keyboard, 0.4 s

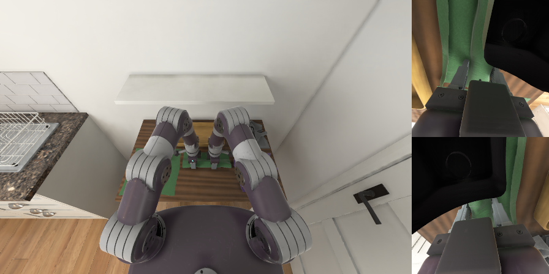R 49 822 437, 0 100 0, -1 0 100, 49. L -73 821 439, -1 100 -1, 0 -1 -100, 51. Base. Head 0 52. Camera 836, 0 79 61, 100 0 0

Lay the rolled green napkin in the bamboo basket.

R> x4 L> x5
